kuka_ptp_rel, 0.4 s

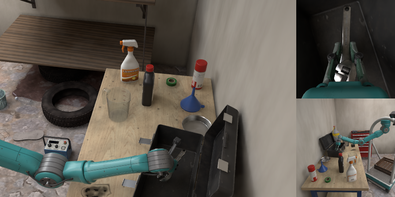R joints 43 57 54 33 -91 -55, 1007 -488 73, 59 19 -79, 32 -95 0, 21. Camera 386 -958 1097, 52 54 -66, 76 -65 6

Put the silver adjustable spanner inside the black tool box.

PTP_REL {A1 0.01, A2 -1.50, A3 -2.52, A4 0.10, A5 3.34, A6 -2.22}
GRIP(0.0)
